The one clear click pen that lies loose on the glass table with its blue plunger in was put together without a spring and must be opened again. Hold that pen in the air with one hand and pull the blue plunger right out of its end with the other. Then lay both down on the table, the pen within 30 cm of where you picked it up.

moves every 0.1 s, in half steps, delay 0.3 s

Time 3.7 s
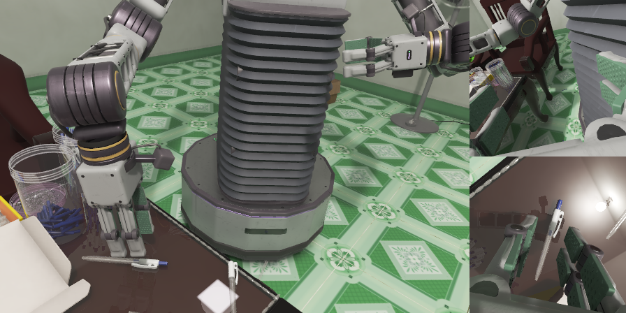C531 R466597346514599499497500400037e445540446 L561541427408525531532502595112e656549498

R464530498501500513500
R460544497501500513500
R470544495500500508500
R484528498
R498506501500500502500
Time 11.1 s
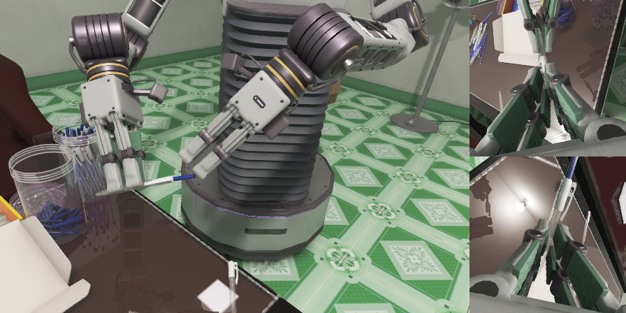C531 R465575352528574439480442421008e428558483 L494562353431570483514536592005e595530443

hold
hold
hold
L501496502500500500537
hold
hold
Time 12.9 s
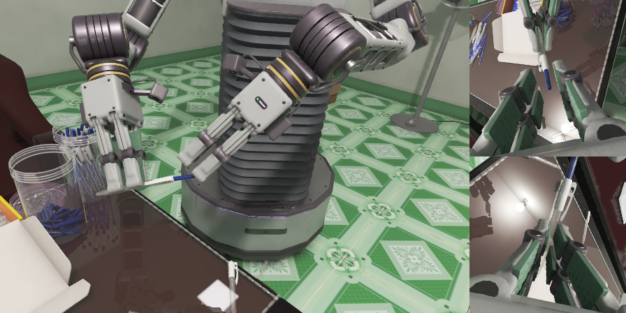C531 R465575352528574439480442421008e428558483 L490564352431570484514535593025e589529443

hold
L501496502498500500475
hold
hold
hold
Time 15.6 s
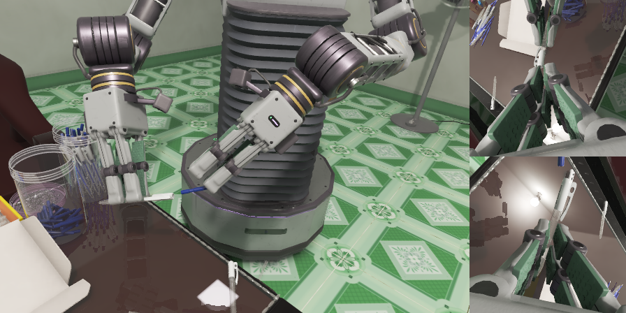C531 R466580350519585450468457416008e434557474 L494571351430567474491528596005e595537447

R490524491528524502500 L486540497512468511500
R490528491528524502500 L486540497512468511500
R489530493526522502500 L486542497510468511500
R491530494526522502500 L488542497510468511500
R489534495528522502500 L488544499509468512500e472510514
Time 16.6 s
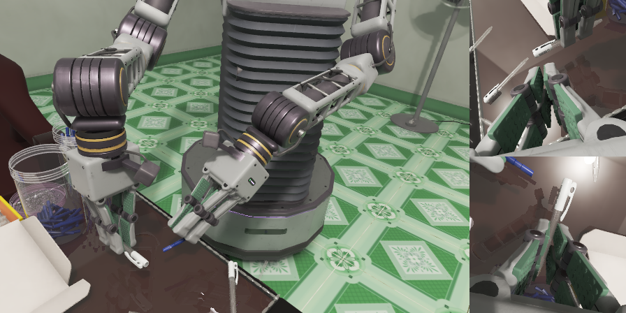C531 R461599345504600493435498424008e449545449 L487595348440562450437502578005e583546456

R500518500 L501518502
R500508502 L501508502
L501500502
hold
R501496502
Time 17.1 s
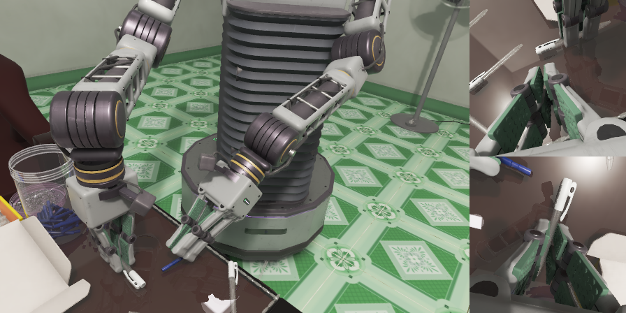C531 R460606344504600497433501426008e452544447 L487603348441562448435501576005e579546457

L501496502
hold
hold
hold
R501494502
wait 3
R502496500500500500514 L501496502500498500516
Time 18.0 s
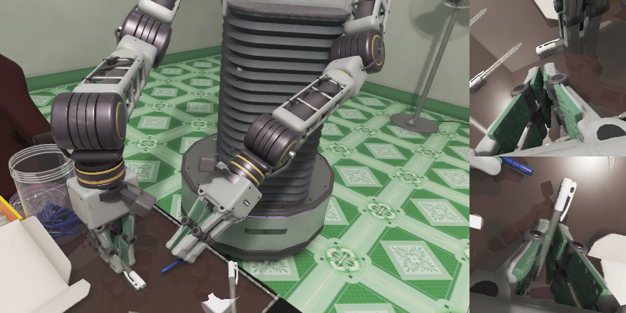C531 R460606345504600497433500426008e452544447 L487604348441562448435501576005e579545457

hold
hold
hold
R500488502500500502509 L501488502500500502509
R500472502 L501472502
R502454511500500500509 L508454510500500500509
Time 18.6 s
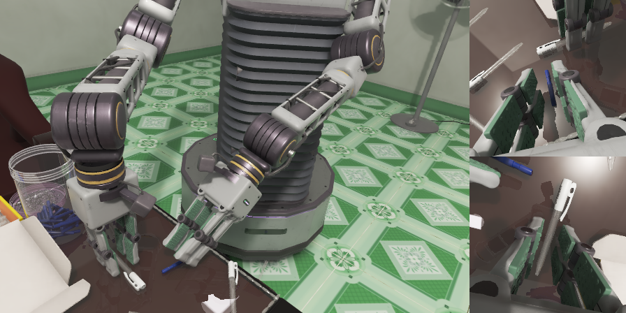C531 R460606344504600497433501426022e452544447 L487603348441562448434501575022e579545457

R502440527e477510517 L518440521
R503434540500500500512 L526436529500500500512e526534529
R505442550 L533442532e512542546
R504454554500500500514 L541454536500500500515e511540548
R503468550 L538468531e519530533
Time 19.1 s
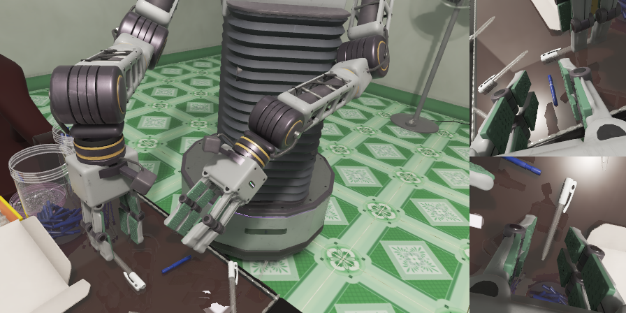C531 R460595349504600497433500426048e447546451 L490592351441562448434501575047e585551461

R503476538 L528478523
R503488521 L515488514
hold
L501496502
R502496500
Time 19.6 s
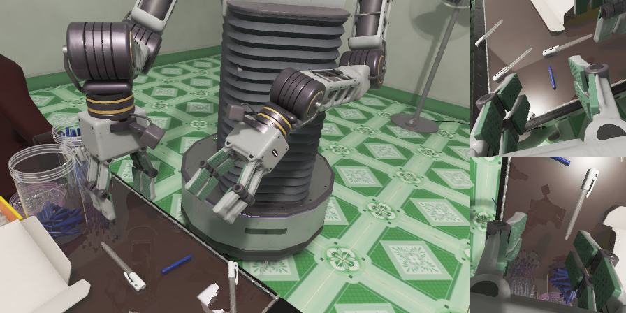C531 R461588359503600496433499426061e443552459 L498585358441562448434501575062e589558470

hold
hold
R501496502
hold
hold
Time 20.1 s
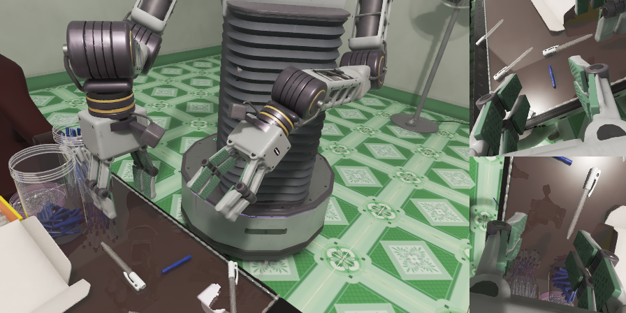C531 R461588359504600497433500426061e443551459 L498585358441562448434501575062e590558470

hold
hold
hold
hold
hold
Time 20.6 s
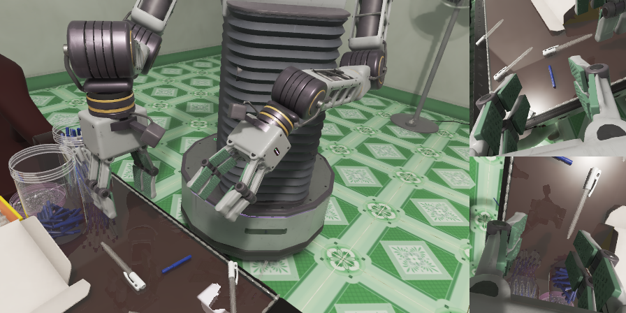C531 R461588359504600497433500426061e443552459 L498585358441562448434501575062e590558470

done
